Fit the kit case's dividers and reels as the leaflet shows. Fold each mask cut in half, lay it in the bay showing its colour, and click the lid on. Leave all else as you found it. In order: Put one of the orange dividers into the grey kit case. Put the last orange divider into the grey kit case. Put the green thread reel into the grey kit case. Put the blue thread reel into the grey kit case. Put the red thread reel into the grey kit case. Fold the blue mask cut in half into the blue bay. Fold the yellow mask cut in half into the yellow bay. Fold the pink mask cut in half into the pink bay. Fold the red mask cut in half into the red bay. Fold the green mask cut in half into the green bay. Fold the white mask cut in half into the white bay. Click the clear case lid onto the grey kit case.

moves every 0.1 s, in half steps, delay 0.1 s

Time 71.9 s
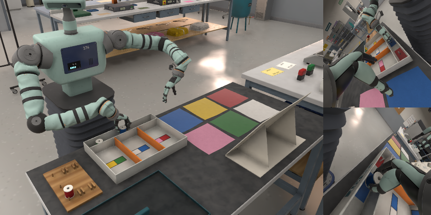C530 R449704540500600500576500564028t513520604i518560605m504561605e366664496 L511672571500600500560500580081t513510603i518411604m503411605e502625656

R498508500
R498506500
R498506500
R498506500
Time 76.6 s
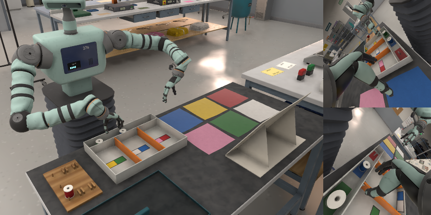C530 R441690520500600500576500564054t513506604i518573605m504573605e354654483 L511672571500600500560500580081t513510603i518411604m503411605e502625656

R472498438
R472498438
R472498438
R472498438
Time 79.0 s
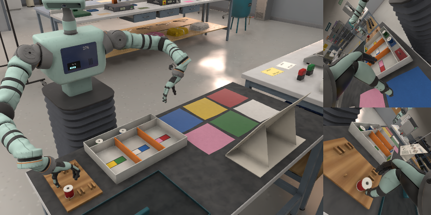C530 R409695438500600501576499565054t513506604i518573605m504573605e345639474 L511672571500600500560500580081t513510603i518411604m503411605e502625656

R498544502
R498532502
R498520502
R498510502
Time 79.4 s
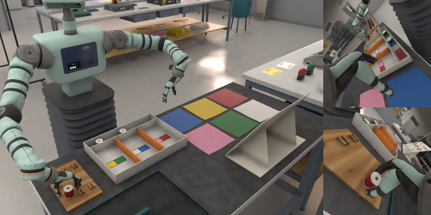C530 R408706438500600501576499565054t513506604i518573605m504573605e350643476 L511672571500600500560500580081t513510603i518411604m503411605e502625656

hold
R498500502500500500500m500500501
hold
Rt500504500i500496500m500498501
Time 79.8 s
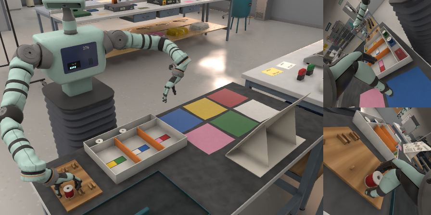C530 R409707438501600501576499565054t513506604i518573605m503572604e351644476 L511672571500600500560500580081t513510603i518411604m503411605e502625656

Rt500510500i500491500m500492501
R496500500t500513500i500487500m500488501
Rt500512500i500488500
Rt500509500i500495500m500489500
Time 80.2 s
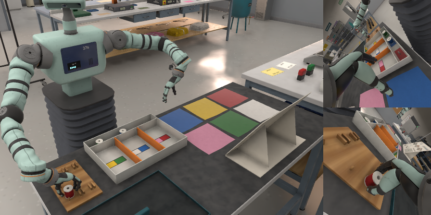C530 R408707438501600501576499565036t513515604i518563605m504565605e351644476 L511672571500600500560500580081t513510603i518411604m503411605e502625656

Rt500497500i500501500
Rt500501499i499497499m500499499
Rt501509498i499492498m500498498
Rt501512498m500499499
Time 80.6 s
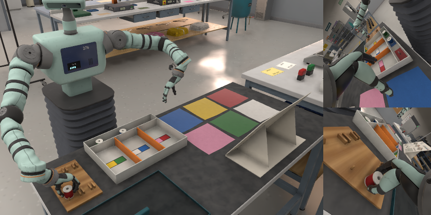C530 R408708438500600501576499565032t513516604i518561605m504559605e351644476 L511672571500600500560500580081t513510603i518411604m503411605e502625656

Rt501509499i500495500
Rt501510498i500494499
Rt501512498i500492499m500497500
Ri500491498m500497499
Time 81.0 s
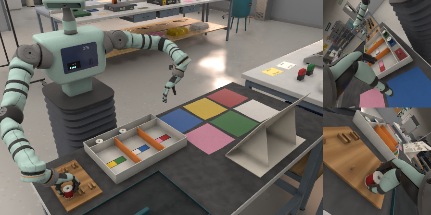C530 R408708438500600501576499565030t513518604i518561605m503560605e351644476 L511672571500600500560500580081t513510603i518411604m503411605e502625656

R498494502t501513498i500489498m500495499
R498486502t501514497
R498476502
R498464502
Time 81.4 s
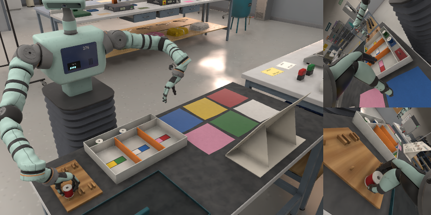C530 R408706438500600500576500565029t513518604i518560605m503559605e350643476 L511672571500600500560500580081t513510603i518411604m503411605e502625656

R498452500
R500442502
R500436506
R507446518500500500500t501515496i499489497
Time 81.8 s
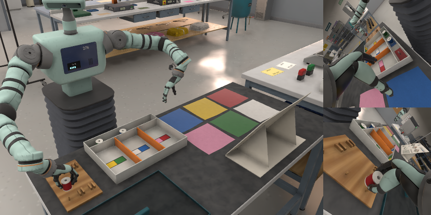C530 R409695438500600500576500565029t512518604i518560606m503559605e345640474 L511672571500600500560500580081t513510603i518411604m503411605e502625656

R516464533t502517496i499487497m500495499
R525482549t502519495i499486496m500494498
R530494560e488504503
R532496562
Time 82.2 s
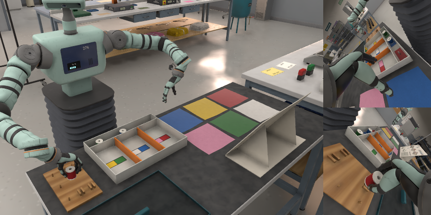C530 R413689447500600500576500564029t512518604i518560605m503559605e341639474 L511672571500600500560500580081t513510603i518411604m503411605e502625656

R532496562
R532498564
R532498564
R532498562
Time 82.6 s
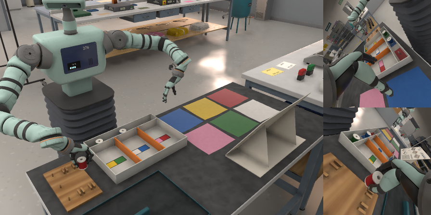C530 R420689461500600500576500564028t512518604i518559605m503559605e339640474 L511672571500600500560500580081t513510603i518411604m503411605e502625656

R532498562
R534498562
R534496562
R532496562
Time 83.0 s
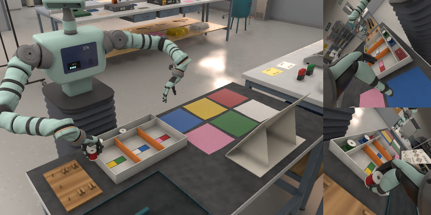C530 R428689474500600500576500564028t512518604i518559605m503559605e341643475 L511672571500600500560500580081t513510603i518411604m503411605e502625656

R532498562
R530498560
R532496560
R532496562
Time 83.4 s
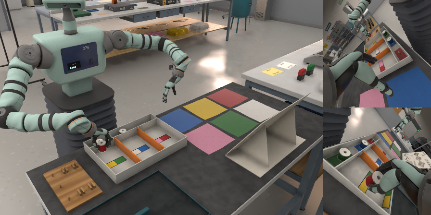C530 R435689488500600500576500564028t512518604i518559605m503559605e346645477 L511672571500600500560500580081t513510603i518411604m503411605e502625656

R532496562
R532498562
R530498562
R532496562
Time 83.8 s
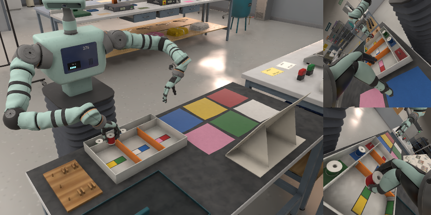C530 R443689502500600500576500564028t512518604i518559605m503559605e353647478 L511672571500600500560500580081t513510603i518411604m503411605e502625656

R532496562
R530496560
R530496560e541516522
R532498562
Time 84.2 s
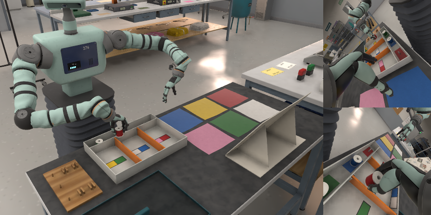C530 R450689516500600500576500565028t512518604i518559605m503559605e362650481 L511672571500600500560500580081t513510603i518411604m503411605e502625656

R532498562
R530496560
R530496560
R532496562
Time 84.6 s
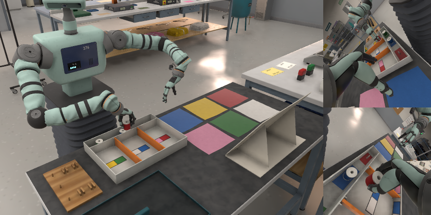C530 R458689530500600500576500564028t512518604i518559605m503559605e372652487 L511672571500600500560500580081t513510603i518411604m503411605e502625656

R532496562
R530498562
R530496560
R532496560e545506541
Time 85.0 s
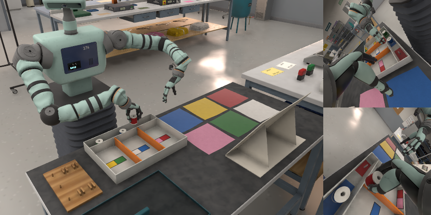C530 R465689544500600500576500565028t512518604i518559605m503559605e383653494 L511672571500600500560500580081t513510603i518411604m503411605e502625656

R532496562e543506546
R530498560
R527500554
R519510541
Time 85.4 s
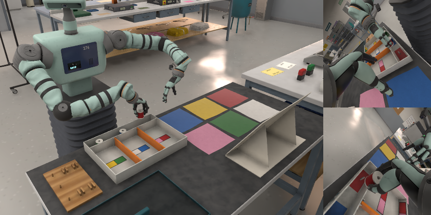C530 R473689557500600500576500565028t512518604i518559605m503559605e393653503 L511672571500600500560500580081t513510603i518411604m503410605e502625656

R510518525m501495499
R503520512
R498518502
R496508500
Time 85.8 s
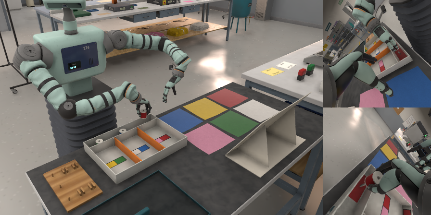C530 R475694562500600500576500564029t512518604i518559605m504559605e396654509 L511672571500600500560500580081t513510603i518411604m503411605e502625656

hold
hold
R500500500
R502504498
R500506498
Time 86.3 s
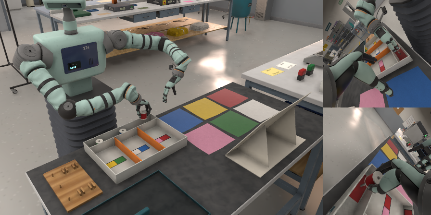C530 R476695562500600500576500564029t512518604i518559605m504559605e396655509 L511672571500600500560500580081t513510603i518411604m503411605e502625656

R498506500
R498506500
R498506500
R498506502
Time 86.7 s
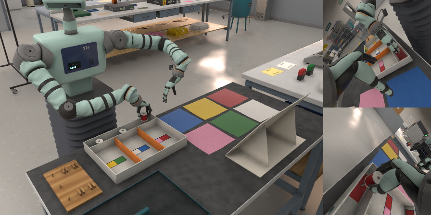C530 R476697562500600500576500565029t512518604i518559605m504559605e395656510 L511672571500600500560500580081t513510603i518411604m503410605e502625656

R498506500
R496506500
R496508500
R498508500
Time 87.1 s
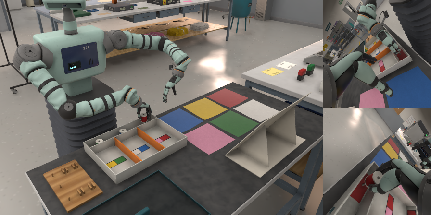C530 R476699562500600500576500565029t512518604i518559605m504559605e395656511 L511672571500600500560500580081t513510603i518411604m503410605e502625656

R498506500
R498506500
R496506500
R496506500t503519495
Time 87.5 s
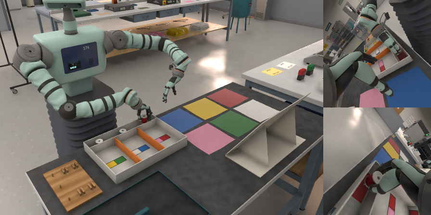C530 R476701562500600500576500564029t512518604i518559605m504559605e395657511 L511672571500600500560500580081t513510603i518411604m503411605e502625656

R498508498
R498508500
R496506500
R496506500
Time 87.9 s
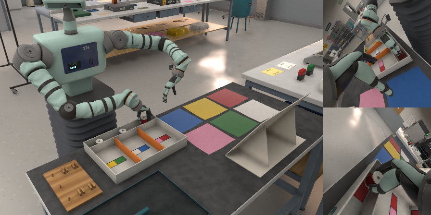C530 R476704562500600500576500564029t513518604i518559605m504559605e394658512 L511672571500600500560500580081t513510603i518411604m503411605e502625656

R498506500
R498506500e506492498
R498508500e508486492
R498506500e506492496
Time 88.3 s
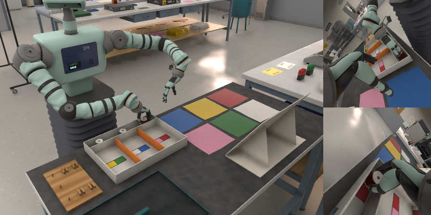C530 R476706562500600500576500565029t513518604i518559605m504559605e395658512 L511672571500600500560500580081t513510603i518411604m503411605e502625656

R496506500e502498502
R496506500e502500504
R498506500
R498504500
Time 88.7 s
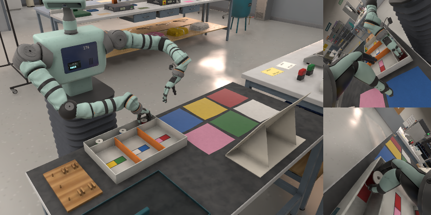C530 R476708562500600500576500565029t513518604i518559605m504559605e395657511 L511672571500600500560500580081t513510603i518411604m503411605e502625656

R496502500
R496502500
R498502500
R498502502
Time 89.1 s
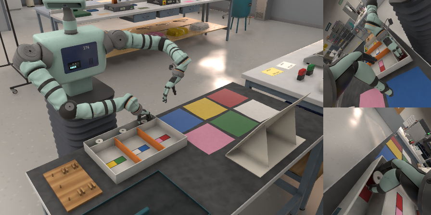C530 R476709562500600500576500565029t513518604i518559605m504559605e395657512 L511672571500600500560500580081t513510603i518411604m503411605e502625656

R498504500
R496504500
hold
R498498500
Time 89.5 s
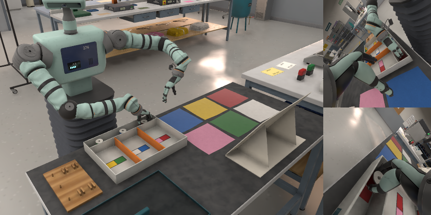C530 R476710562500600500576500565028t513518604i518559605m504558605e395657512 L511672571500600500560500580081t513510603i518411604m503410605e502625656

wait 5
Rt501510498i499493498m500498499
Rt500501500i500500501m500499500
Rt500499500i500501500m500501500
Rt500498500i500502500m500502500
Rt500498500m500503500
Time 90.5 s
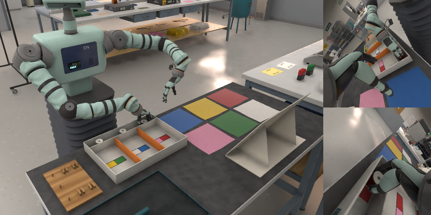C530 R476710562500600500576500565032t513516604i518561606m504559605e395657512 L511672571500600500560500580081t513510603i518411604m503411605e502625656

Rt500498500i500503500m500503500
Rt500493500i500507500m500508500
Rt500495500
hold
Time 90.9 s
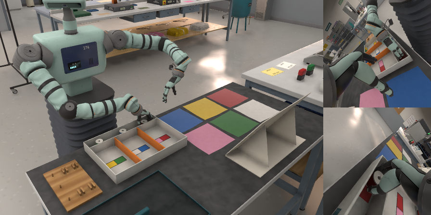C530 R476710562500600500576500565041t513512604i518565605m504565606e395657512 L511672571500600500560500580081t513510603i518411604m503411605e502625656

Rt500499500
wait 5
R496496500
hold
hold
R496490500
R496480500
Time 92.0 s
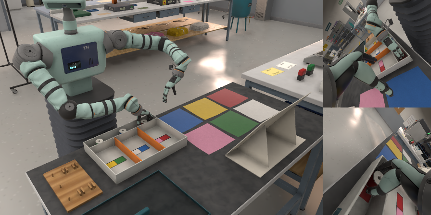C530 R476710562500600500576500564046t513510604i518568605m504569605e395657512 L511672571500600500560500580081t513510603i518411604m503411605e502625656

R498472500
R498464500
R498454500
R496448500
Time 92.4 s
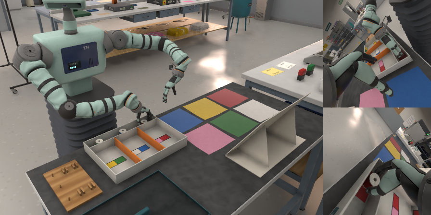C530 R476704562500600500576500564046t513510604i518568605m504569605e395656510 L511672571500600500560500580081t513510603i518411604m503411605e502625656

R496446500
R498448500
R498454502
R498460502
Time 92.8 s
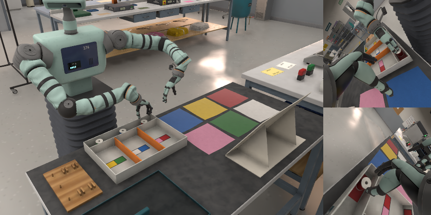C530 R476693562500600500576500564046t513510604i518568605m504569605e397651507 L511672571500600500560500580081t513510603i518411604m503411605e502625656

R498470500498500500500
R496478500
R496486500500500500500
hold
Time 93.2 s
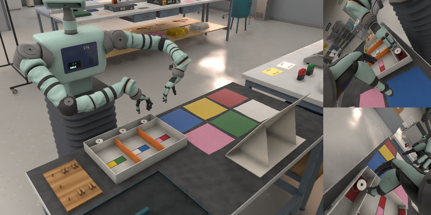C530 R476687562500600499577500564046t513510604i518568605m504569605e399648505 L511672571500600500560500580081t513510603i518411604m503411605e502625656

hold
R498498500
B500501500
B502508500
B506522500
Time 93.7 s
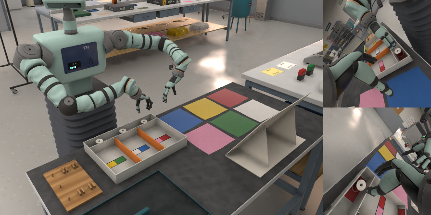C530 R476686562500600500577500564046t513510604i518568605m504569605e399648505 L512672571500600500560500580081t513510603i518411604m503411605e502625656

B509536500
B511546500
B513551500
B513551500
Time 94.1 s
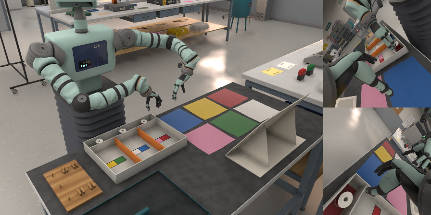C530 R492686570500600500577500564046t513510604i518568605m504569605e412648512 L527672579500600500560500580081t513510603i518411604m503411605e515625662

B511546500
B509536500
B506523500
hold
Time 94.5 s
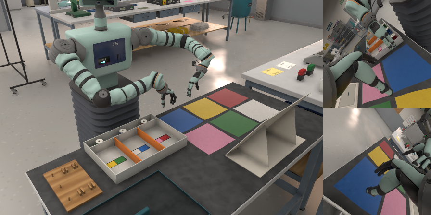C530 R510687579500600499577501564046t513510604i518568605m504569605e430648520 L545673588500600499560501580081t513510603i518411604m503411605e534625672

hold
hold
hold
hold
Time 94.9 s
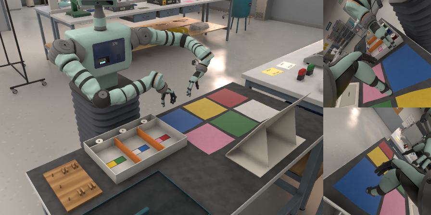C530 R509686578500600500577500564046t513510604i518568605m504569605e432648521 L544672587501600500560500580081t513510603i518411604m503410605e536625673

hold
hold
hold
hold
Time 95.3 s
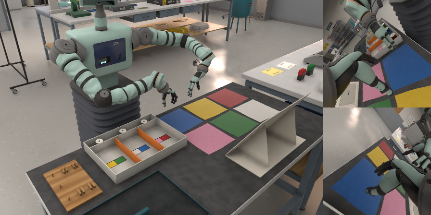C530 R510687579500600499577501564046t513510604i518568605m504569605e433648522 L546673588500600500560500580081t513510603i518411604m503410605e536625673

hold
R498500502t500505500i500496500m500496500 L496500498t500497501i500503501m500504500
R500502506i500497500m500498500 L496506496500502500500t500491501i500509501m500509500
R500504508t501515498i499491499m500495499 L493512490500504500500t500488501i500511501m500512500
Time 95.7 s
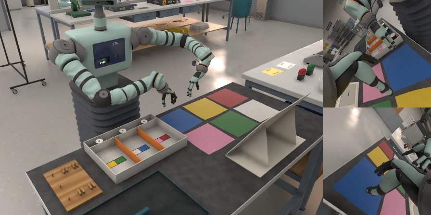C530 R510687579500600500577500564043t513511604i518567605m504567605e433648522 L545673588500600500560500580081t513509604i518412605m503412605e536625672

R501506510t500503500i500497500m500497500 L491514487500504500500t500488500i500512500m500512500
R501508512t501509498i500493499m500495499 L489518485500506500500t500489500i500511500m500512500
R501508514t499496500i500501500m500499500 L489522483500506498500t500489500i500511500m500512500
R501508514t500496500 L487524481500506498500t500488500i500511500m500512500
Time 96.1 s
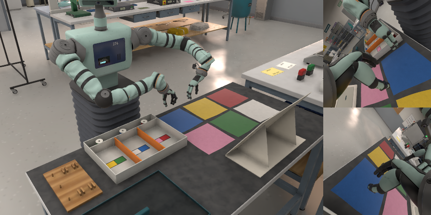C530 R511689581500600499577500564029t513520604i518560605m504563605e433649524 L544677584500600500563500577056t513495605i518427606m504427605e536629669

R501510514t499495501 L487524481500506500500i500504500m500501500
R503510516 L487524481500506500500t500499500i500501500m500501500
R503510516e511494509 L487524481500506500500t500498500i500502500m500502500
R501512514e512490505 L487522481500506500500t500491499i500509499m500506499
